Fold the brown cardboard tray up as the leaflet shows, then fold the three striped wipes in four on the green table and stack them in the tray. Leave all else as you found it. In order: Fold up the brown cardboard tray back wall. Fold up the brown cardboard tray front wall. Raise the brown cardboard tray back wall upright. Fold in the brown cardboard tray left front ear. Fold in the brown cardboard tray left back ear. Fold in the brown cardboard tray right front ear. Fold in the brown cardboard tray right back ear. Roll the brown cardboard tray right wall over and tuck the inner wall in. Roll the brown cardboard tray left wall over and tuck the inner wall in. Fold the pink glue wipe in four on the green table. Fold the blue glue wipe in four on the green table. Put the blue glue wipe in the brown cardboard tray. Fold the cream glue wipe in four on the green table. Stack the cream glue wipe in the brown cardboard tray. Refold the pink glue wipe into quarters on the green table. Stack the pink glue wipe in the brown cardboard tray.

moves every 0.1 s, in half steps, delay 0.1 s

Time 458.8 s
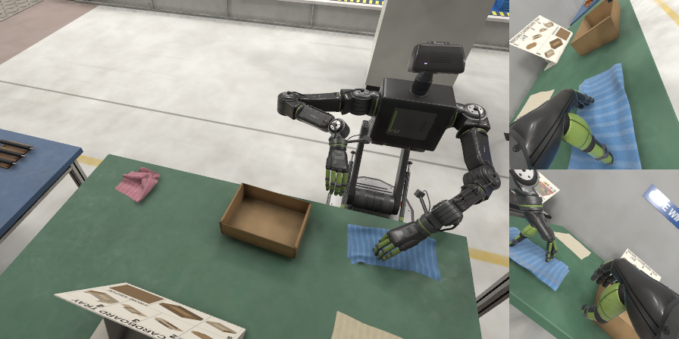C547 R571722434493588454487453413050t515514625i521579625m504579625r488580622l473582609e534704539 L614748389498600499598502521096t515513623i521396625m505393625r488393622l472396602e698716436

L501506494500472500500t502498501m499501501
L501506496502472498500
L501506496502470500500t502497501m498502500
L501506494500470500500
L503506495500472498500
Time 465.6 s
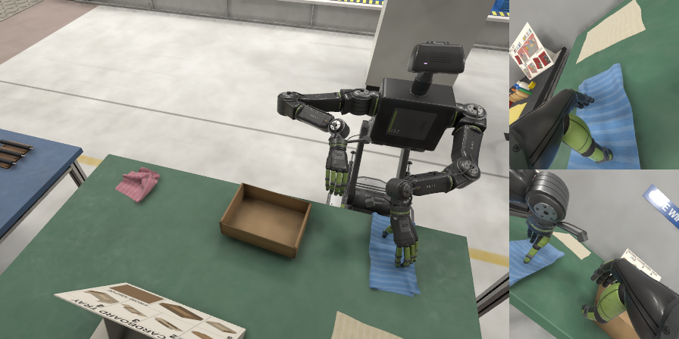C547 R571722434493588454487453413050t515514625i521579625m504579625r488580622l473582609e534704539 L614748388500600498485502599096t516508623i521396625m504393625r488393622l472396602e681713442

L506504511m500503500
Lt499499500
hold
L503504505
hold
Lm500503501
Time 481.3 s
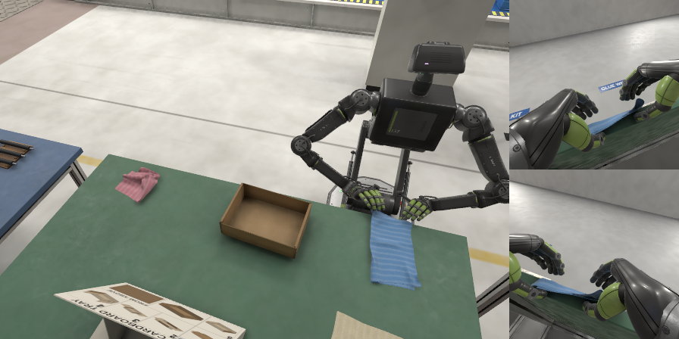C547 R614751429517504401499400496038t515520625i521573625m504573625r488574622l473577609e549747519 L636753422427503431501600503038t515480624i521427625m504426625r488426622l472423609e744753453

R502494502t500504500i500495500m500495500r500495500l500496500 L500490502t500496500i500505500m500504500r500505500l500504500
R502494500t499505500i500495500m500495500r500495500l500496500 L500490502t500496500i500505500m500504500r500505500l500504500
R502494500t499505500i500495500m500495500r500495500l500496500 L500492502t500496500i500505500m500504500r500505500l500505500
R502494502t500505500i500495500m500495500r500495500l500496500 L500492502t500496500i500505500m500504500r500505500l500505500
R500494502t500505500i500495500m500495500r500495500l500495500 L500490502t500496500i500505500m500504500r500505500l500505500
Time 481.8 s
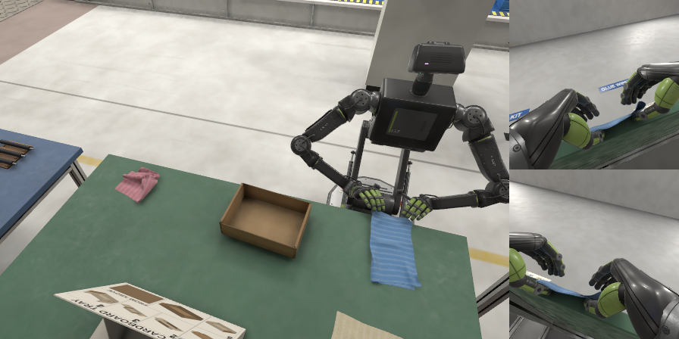C547 R614750429517504401499400496024t515526625i521565625m504565625r488566622l473571609e549747519 L636751422427503431501600503026t515474624i521435625m504432625r488434622l472430609e744753453

Rt500505500i500495500m500495500r500495500l500495500 Lt500496500i500505500m500504500r500505500l500506500
Rt500505500i500495500m500495500r500495500l500495500 Lt500496500i500505500m500504500r500505500l500506500
R502498502t500505500i500495500m500494500r500495500l500494500 Lt500496500i500505500m500504500r500505500l500506500
Rt500505500i500495500m500494500r500495500l500495500 Lt500495500i500505500m500505500r500505500l500506500
Rt500505500i500495500m500494500r500495500l500494500 Lt500495500i500505500m500505500r500505500l500506500
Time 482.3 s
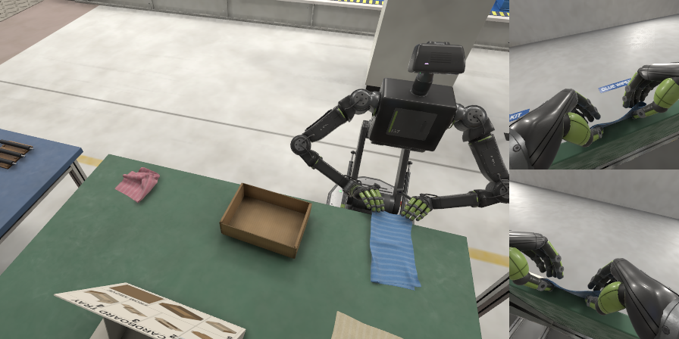C547 R614750429517504401499400496009t515534625i521558626m504557626r488558622l473563610e549747519 L636750422427503431501600503013t515468624i521442626m504439625r488442622l472439609e744753453

Rt500505500i500494500m500494500r500494500l500494500 Lt500495500i500506500m500505500r500505500l501506500
Rt500505500i500494500m500494500r500494500l500494500 L502498502t500495500i500506500m500505500r500505500l501506500
Rt500506499i500494499m500494499r500494500l500494500 Lt500495500i500506499m500505500r500505500l500506500
Rt500508499i500494498m500495499r500495499l500494500 Lt500495500i500506498m500505500r500505500l500506500
Rt500508498i500495498m500497498l500494500 Lt500494500m500505500r500505500
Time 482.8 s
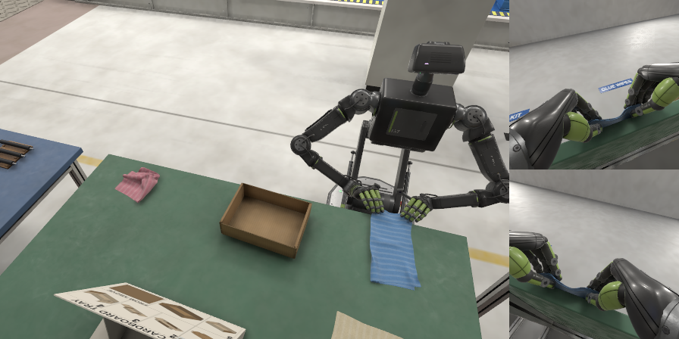C547 R614750429517504401499400496000t515536626i521552626m504550626r488550622l473554610e549747519 L636750422427503431501600503001t515463625i521449626m504446625r488449622l472448610e744753453

Rt501514495i499492497m501496497 Lt500492499m500505500
Rt502521493i499488496m501493497r500499500 Lt500496499m500506500
Rt502523491i498487495m501492496 Lt501489496m500503498
Lt502482494i498508497m501504497
Lt502476491i498511496m501505496
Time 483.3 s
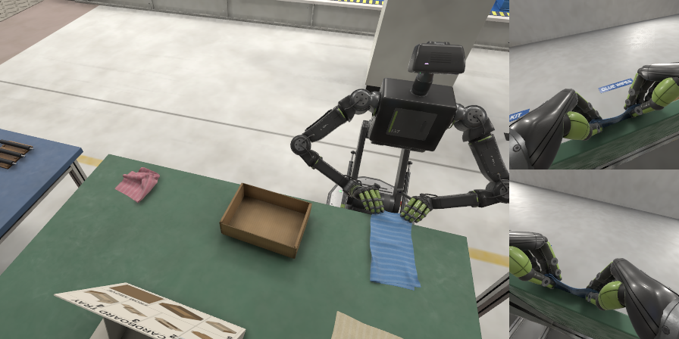C547 R614750429517504401499400496000t515537626i521552626m504550626r488547621l473549610e549747519 L636750422427503431501600503000t515463626i522450625m503450626r488453622l472451610e744753453

hold
Ri500487495
hold
R500496500 L502496500
R500488500504500499500 L500488500504498499500
R500476500509500496500e490482500 L500478498511498496500
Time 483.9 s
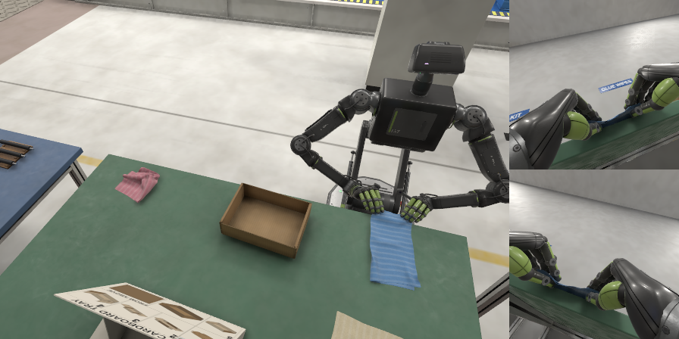C547 R614749429517504401499400496000t515537626i521552626m504550626r488547621l473549610e549747519 L636750422427504431501600504000t513462625i521450626m504449626r488453622l472451610e744753453

R500466500515500495500 L500466498518500494500
R500460498520500494500 L500458498520500492500
R499456496522500492500 L500456498522500492500
R499458496524500493500 L499458496524500493500e507472485
R497460495524500493500 L499460494524500493500e504468480
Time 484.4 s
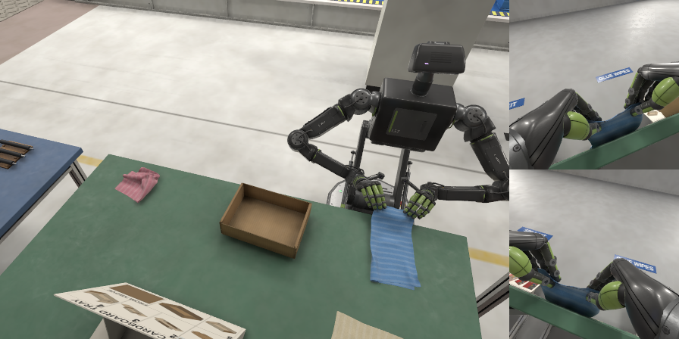C547 R614741428517520403493403479000t515537626i521552626m504550626r488547621l473549610e545741521 L635741421429520433507597522000t513462625i521450626m504449626r488453622l472451610e747749452

R497460493524500491500 L499460494524500491500
R497462493526500491500 L499462494524500491500
R499460494526500493500 L499460494524500493500
R499462494524500493500e491456486 L499464494524500491500
R497464495524500491500 L497464493526500491500
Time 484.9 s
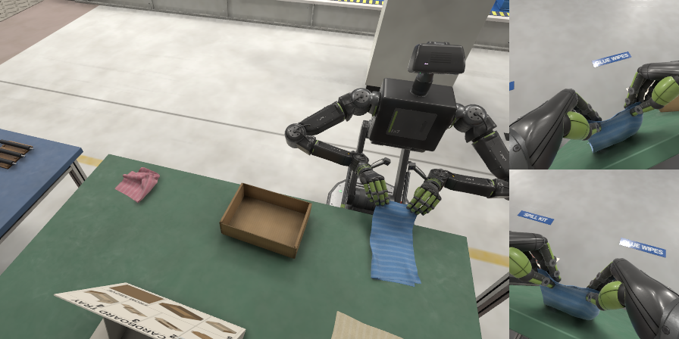C547 R613731426520540411486411457000t515537626i521552626m504550626r488547621l473549610e542733520 L635731419431540440514589544000t513462625i521450626m504449626r488453622l472451610e747740446

R497466495524500491500 L499464494526500491500
R499466496524500493500 L499466496524500491500
R501466496526500493500 L499466496524500491500
R499466496526500493500 L499466496524500493500e492448482
R498466498524500493500 L501468496524500491500
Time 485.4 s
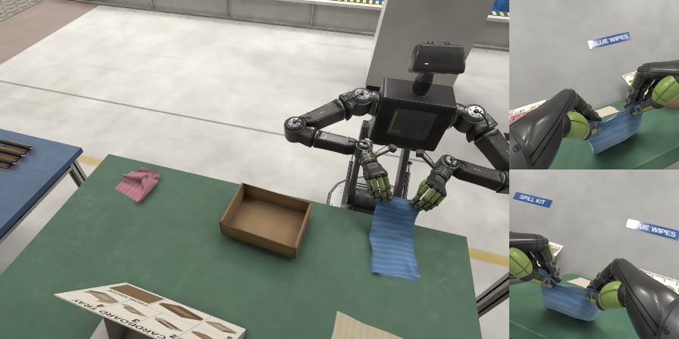C547 R613723425524558422479425437000t515537626i521552626m504550626r488547621l473549610e540721516 L634723418435559452521575563000t513462625i521450626m504449626r488453622l472451610e745728441

R498466498524500491500 L501466496524500491500
R499466496526500491500 L499466496524500491500
R499470496524500493500e503450488 L499468496524500493500
R500474498520500494500 L498474498520500494500
R500480500513500497500 L500482498513500495500
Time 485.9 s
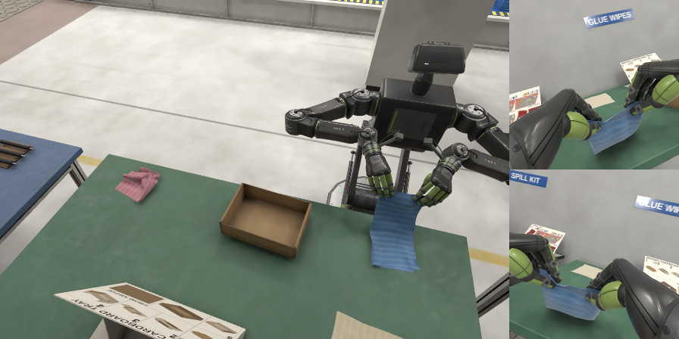C547 R612715424529572437474442423000t515537626i521552626m504550626r488547621l473549610e540708513 L634715417439573467526557578000t513461625i521450626m504449626r488453622l472451610e743715438

R502490500507500497500 L502490500
R502496500
hold
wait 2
R497500493506500499500 L500502492504500499500
R496504481511500498500 L496504483511498496500
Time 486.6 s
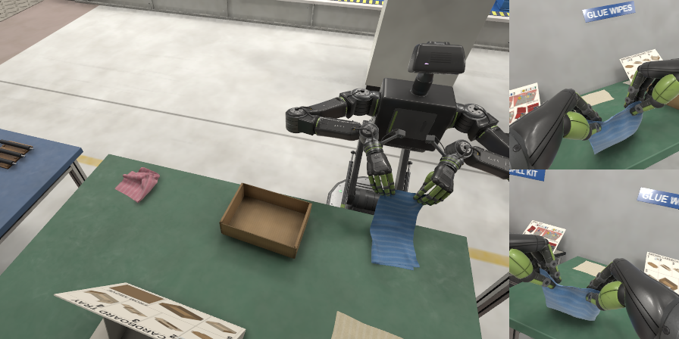C547 R612714424530574440473447420000t515537626i521552626m504550626r488547621l473549610e540705512 L634714417441575470527553580000t513461625i521450626m504449626r488453622l472451610e742712437

R494508470517498496500 L494508470518498494500
R492512461524498493500 L492510461522498492500
R490512459524498493500 L492512461524498493500e485484495
R490510459524498493500 L492512461524498493500
R492512461522498494500 L492512461522498494500
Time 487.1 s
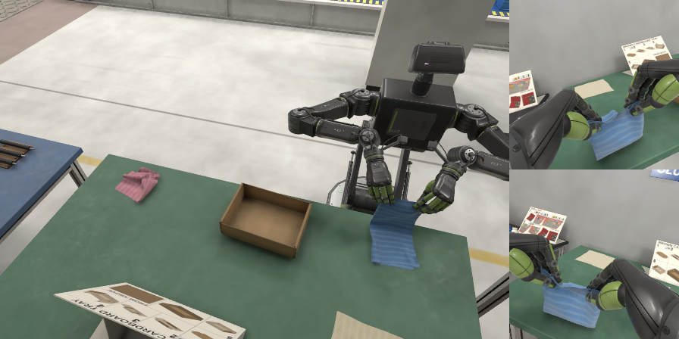C547 R610717415535582454472463412000t515537626i521552626m504550626r488547621l473549610e543702508 L632717408446582483528537589000t513461625i521450626m504449626r488453622l472451610e739710436

R490512459517498496500e516490475 L492514461519498496500
R490514459517498496500e518490473 L492514461517498496500
R490514461517498496500e518496473 L490516463515498495500
R490516461517498496500e521502470 L490516463515498495500
R490516461515498495500e523502468 L490516463515498495500
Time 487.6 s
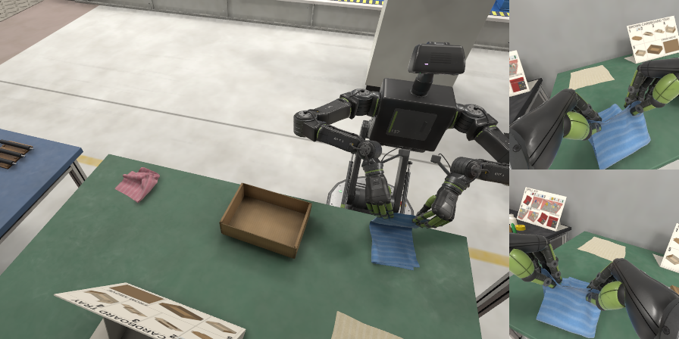C547 R607722404540587471473482406000t515537626i521552626m504550626r488547621l473549610e548700500 L629722398450587498528518594000t513461625i521450626m504449626r488453622l472451610e733708434

R490518461515498495500e525498469 L492518461515496495500
R492518463517498496500 L492518463517496496500
R493520466515498495500 L493520468515498495500
R493526468515498495500 L492524470515498495500
R492530470515500497500 L494530472515498495500
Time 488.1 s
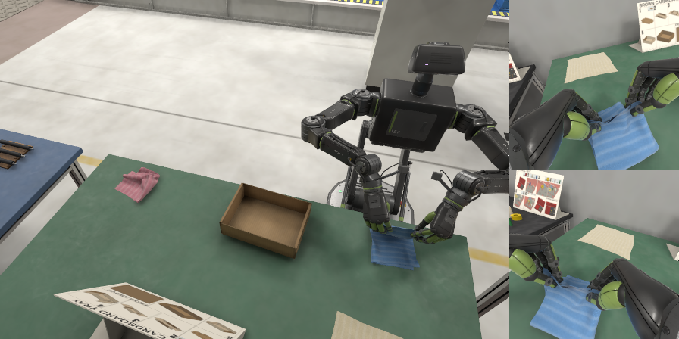C547 R605727394545588486474498403000t515537626i521552626m504550626r488547621l473549610e554700491 L627727388454588511527502596000t513461625i521450626m504449626r488453622l472451610e725708433

R492530470515500497500 L493532474515498495500
R492532472515498497500 L493532474515498497500
R493534474515498497500 L495532476515498497500
R494534478515500497500 L494534478513498497500
R496534481513500497500 L496534483511498496500
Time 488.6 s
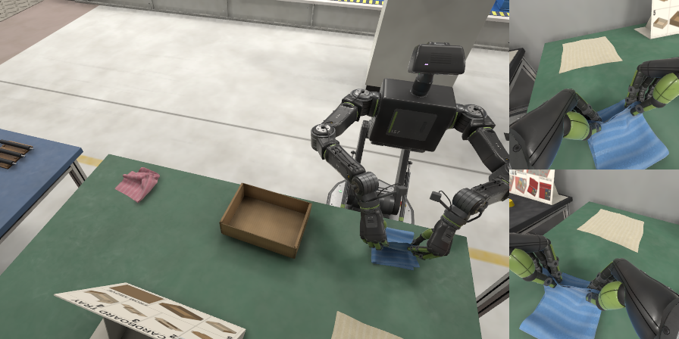C547 R602737386548588500476514404000t515537626i521552626m504550626r488547621l473549610e564704482 L625737381457587524525486596000t513461625i521450626m504449626r488453622l472451610e715710433

R497528487511500498500 L497528487509500496500
R498520491506500499500 L498520491507500497500
R498510498502500498500 L500510498504500499500
hold
hold
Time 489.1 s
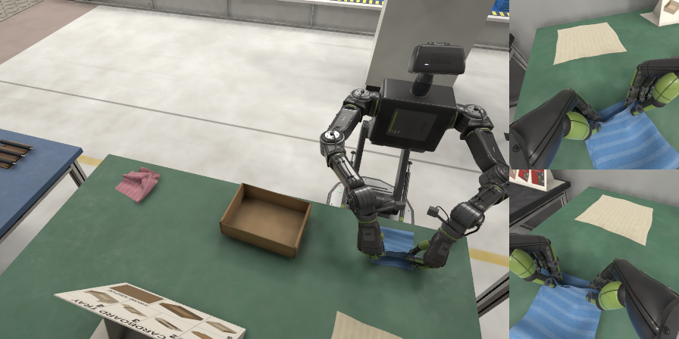C547 R601744383550586508477523405000t515537626i521552626m504550626r488547621l473549610e571706477 L624744378460586531524477594000t513461625i521450626m504449626r488453622l472451610e708712434

hold
Rt502522492m500494497 Lm500505497r500499500l500499500
Rt502513495i500496498m500501498r499507501l499505500 Lt503488496i500502499m500499499r499493501l499495500
Rt501496498i500511500m500513500r499517501l497515501 Lt503506499i500487501m500487500r499481501l498483501
Rt501484499i500520500m500525501r500526500l499526500 Lt502518500i500479501m500479501r499477501l499476501
Rt500480499i500522499m500520499r500520500 Lt502522500i500477499m500482500r500478500l500482500
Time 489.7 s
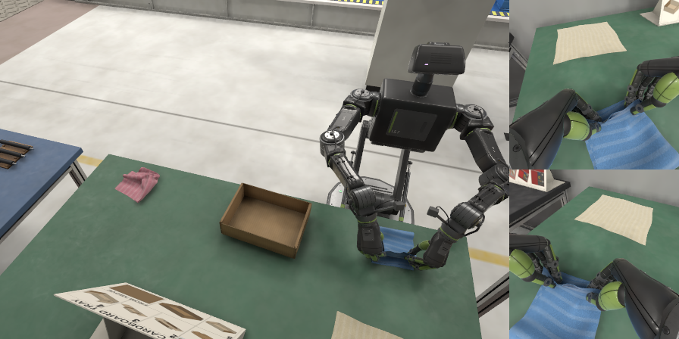C547 R601744383550586508476522405001t515538625i521553626m504554626r487553622l472554610e571706477 L624744378460586531524477594000t513461625i521448626m504445625r487446623l471446610e708712434

Rt500484500m500513499r501512499 Lt500516500m500488500r501489499l501491499
Rt500493500i500506500m500503499r501505500l501505499 Li500493499r501495499l502494499
Li500499500r501498499l501495499
Rr500501500
Rt500501500
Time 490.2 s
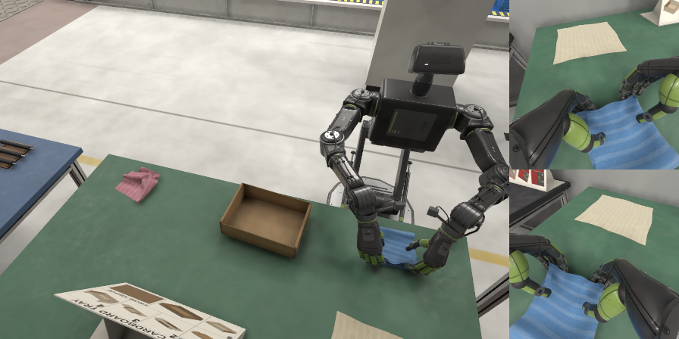C547 R601744383550586508476522405041t515519624i521575626m504574625r488575622l472576609e571706477 L624744378460586531524477594040t515481624i521425625m504426626r488426622l472425610e708712434

hold
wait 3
R500496498498502502500 L498496498496500501500
R497496493493502503500 L498496491491500502500t500499500
R497496487487500503500 L497496485487500503500
R493496484483500502500 L498494483485500505500
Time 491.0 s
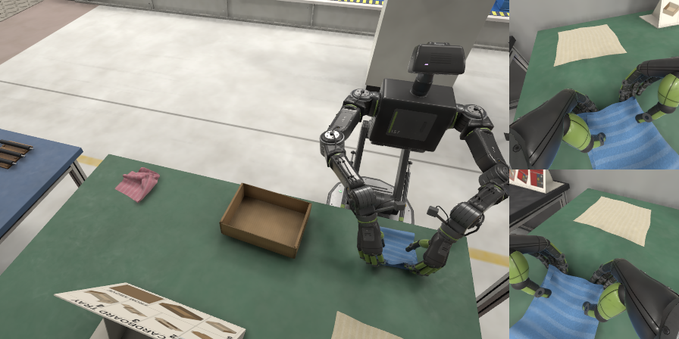C547 R601743382549587505475520405040t515519624i521574626m504574625r488575622l472577609e571706478 L623743376459587529525480595040t515481624i521426626m504426626r488425622l472423609e709712434

R493492484485500505500 L497490485485500503500e504496501
R494486489487500505500 L497486487485500503500e500492498
R495478493489500504500 L498480489487500501500
R495476497493502505500 L502478492492500500500
R497472497493500505500 L501472494492500500500
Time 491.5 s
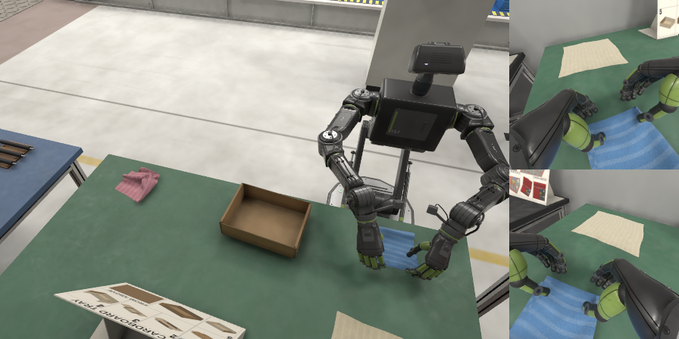C547 R599741377546589494475507403040t515519624i521574626m504574625r488575622l472577609e569707479 L622741371457589517525493597040t515480624i521426626m504426626r488425622l472423609e710711433

R498476498493500505500 L503474497492500498500
R498480500495500505500 L503480497492500498500
R498484500495500503500 L500486498
R500490500
L500494502
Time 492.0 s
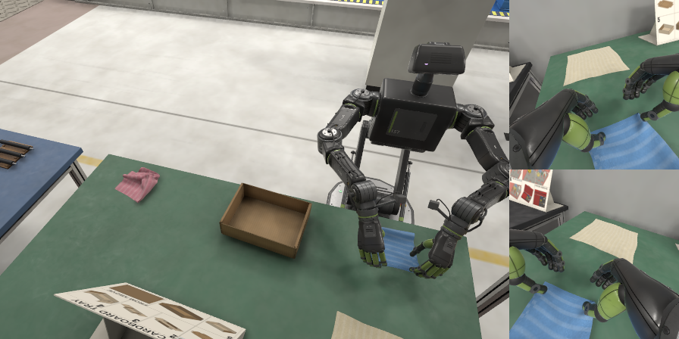C547 R598736376542590489475500403040t515519624i521574626m504574625r488575622l472577609e568704479 L623736370458590511525499597040t515480624i521426626m504426626r488425622l472423609e710709433

L502496502498500500500
hold
hold
hold
hold
R494488511499500504500 L499498506500500498500t500511500i500489500m500489500r500489500l500489500
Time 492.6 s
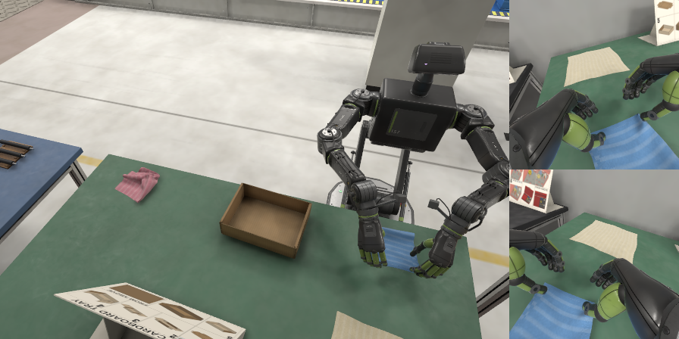C547 R598736376543590489475500403040t515519624i521574626m504574625r488575622l472577609e568704479 L623735369458590511525500597040t515480624i521426626m504426626r488425622l472423609e710709433

R485478521498500508500e481482514 L498498510499498496500t500512500i500488500m500488500r500488500l501491501
R474468533497500512500e468474526 L495496515497500493500l501493500
R468462542497500514500 L493496521496500489500l501497500
R468462546497500516500 L491496521496500489500
R471466551497500514500 L491498521498500489500
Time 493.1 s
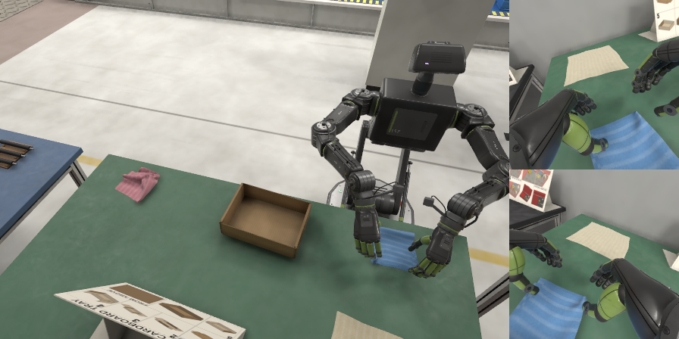C547 R592730382535593487475496403040t515519624i521574626m504574625r488575622l472577609e561700485 L622735372463592509524500597063t515492624i521414626m504414626r488413622l473413610e709707433

R472468553497500514500 L494498519498500489500
R472470555497498514500 L493498521497500487500
R473472558497498512500 L493498521497500487500
R473472558497498512500 L493498521496500489500
R476472556497500512500 L493500521496500489500
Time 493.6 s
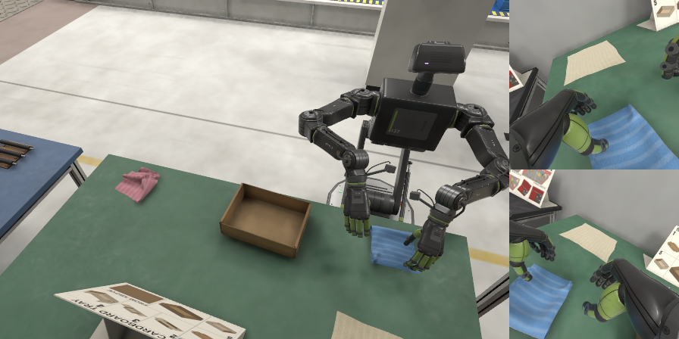C547 R584722396523596484476490403040t515519624i521574626m504574625r488575622l472577609e550696497 L620736377473596507524500597063t515492624i521414626m504414626r488413622l473411609e706704434

R476474556497500512500 L494502519496500489500
R473472558497498512500e475484548 L494502519496500489500
R473474558497498512500 L493504521496500489500
R477478559496498511500 L495504522498500489500
R479482559496498509500 L496504520496500489500
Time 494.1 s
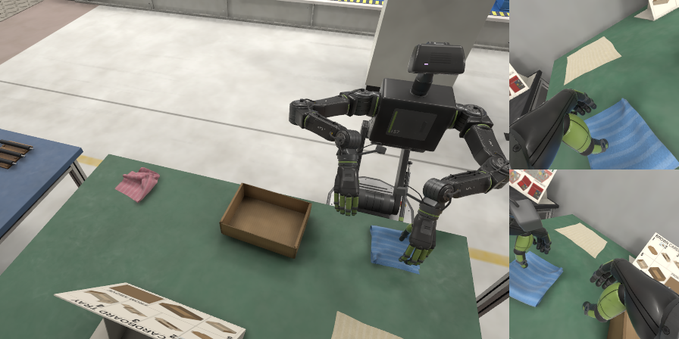C547 R576715412512597481478484404040t515519624i521574626m504574625r488575622l472577609e543693511 L618737382483599503524501597063t515492624i521414626m504414626r488413622l473411609e702703435

R481488561498498508500 L495504522496500489500
R482490564498498508500 L495504522496500489500
R482492566498498508500 L496504520496500489500
R482494566498498508500 L496506520496500489500e483492504
R482494566498498508500 L497510516498500491500e483490504
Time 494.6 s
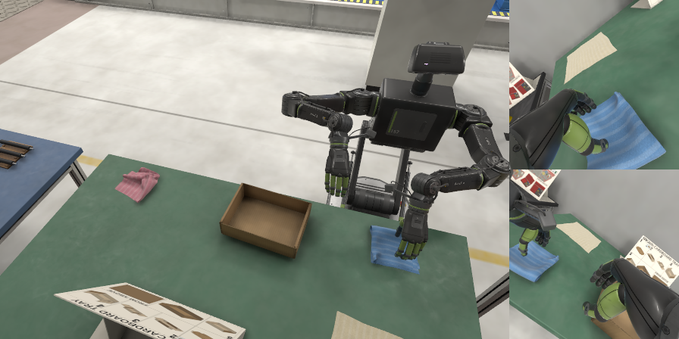C547 R569712428505597478481479404040t515519624i521574626m504574625r488575622l472577609e537694526 L616739387494600500524502597063t515492624i521414626m504414626r488413622l473411609e698702436

R482494566496498507500 L497514514499500494500e489500504
R482494564498498508500 L500518510
R483492562498498508500 L501518506
R487496552499498506500 L503522505
R490494537499498504500 L502514502
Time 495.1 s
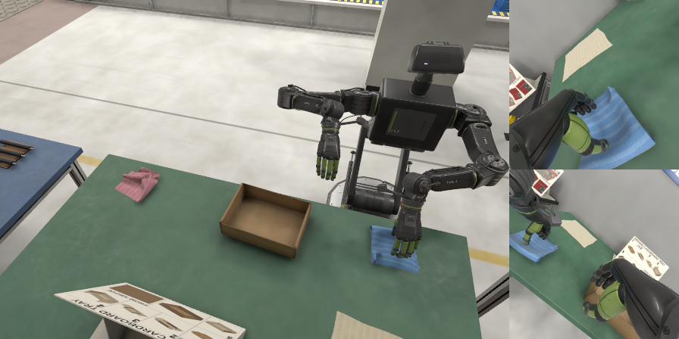C547 R564711446498597475484475404040t515519624i521574626m504574625r488575622l472577609e534698543 L615743390499600499524501597063t515492624i521414626m504414626r488413622l473411609e696702436

R496496520
L502500500
hold
R502496500500500502500
hold
R504498501
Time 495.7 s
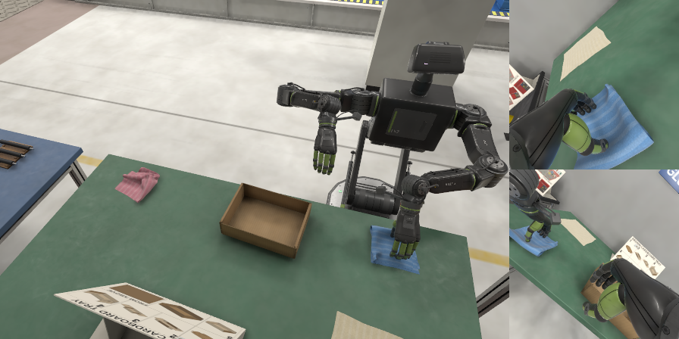C547 R562711451496597475486474404040t515519624i521574626m504574625r488575622l472577609e534699548 L615745390499600499524501597063t515492624i521414626m504414626r488413622l473411609e696703436

R504498501
hold
hold
R504498501 L504498501
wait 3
L502500502
L502504502
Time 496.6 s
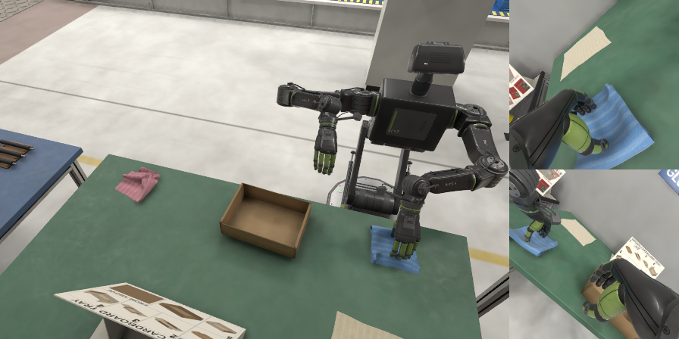C547 R562711451496597474486474404040t515519624i521574626m504574625r488575622l472577609e534699548 L615745390499600499524501597063t515492624i521414626m504414626r488413622l473411609e697703436

L502508500
L502510500
L503508503
L503504503
hold
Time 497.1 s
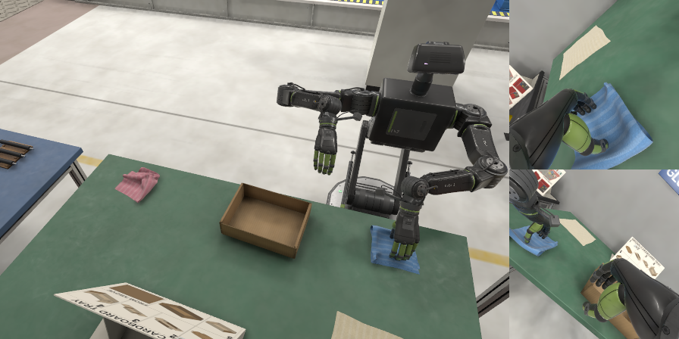C547 R562711451496597474486474404040t515519624i521574626m504574625r488575622l472577609e534699548 L615747390499600499524502597064t515493624i521414626m504414626r488413622l473411609e697705436

hold
Lm501500500
L505504507500502500500
L507504516
L509502524t500501500
L513502527500502498500
